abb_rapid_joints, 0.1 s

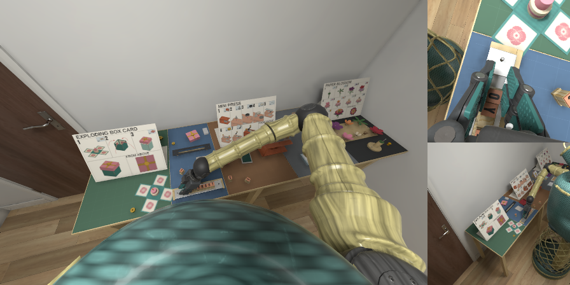R joints 82 20 62 125 -119 -40 9, 406 166 58, -13 48 -87, 97 25 -1, 21. Torso joints 778. Base. Camera 126 1 820, 62 1 -78, 2 -100 0
MoveAbsJ [81.8,20.4,62.0,124.6,-119.4,-40.4,8.7], vmax, fine, tool0;
g_MoveTo 21.2;
Set_torso [778.0];
Set_base [0.0,0.0,0.0];

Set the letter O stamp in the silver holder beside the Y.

MoveAbsJ [81.6,20.6,61.9,124.7,-120.2,-40.5,9.1], vmax, fine, tool0;
g_MoveTo 16.3;
Set_base [0.1,0.0,0.0];
